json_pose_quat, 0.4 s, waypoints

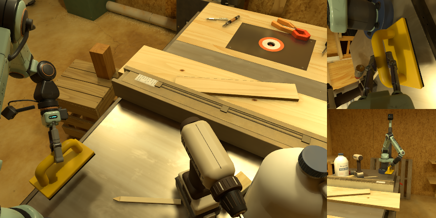R 193 -64 999, -79 2 -61, 55 47 -69, 20. Camera -173 -257 1517, 64 -12 -76, -23 -97 -4
{"arm": {"position": [0.193, -0.064, 0.999], "rotation": [0.381, -0.463, -0.769, 0.219], "gripper": 0.020}}

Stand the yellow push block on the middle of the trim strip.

{"arm": {"position": [0.219, -0.175, 1.027], "rotation": [0.319, -0.270, -0.856, 0.305], "gripper": 0.000}}
